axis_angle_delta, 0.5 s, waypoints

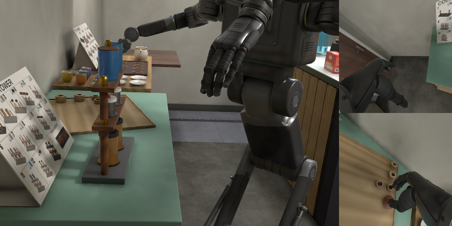R 87 -740 130, 0 1 -100, 76 -65 0, 32, tips 15 23 124, 24 70 125, 6 70 125, -10 40 66, -21 40 59. L 509 199 345, 0 0 -100, -100 0 0, 96, tips 15 12 123, 21 -106 124, 4 -106 125, -13 -107 122, -28 -104 102. Base. Camera 1139 632 528, -70 -65 -31, -69 72 4

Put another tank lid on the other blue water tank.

right position: -2.6 -3.4 -5.4; rotation: -0.07 -0.04 -1.00 3.2; gripper: 3.2; thumb: 0.0 -0.1 0.0; index: 0.0 0.0 0.0; ring: 0.0 0.0 0.0; little: 0.0 0.0 0.0
left position: 0.0 0.0 0.0; rotation: 0.30 0.95 0.04 0.3
base: 0.0 0.0 0.0
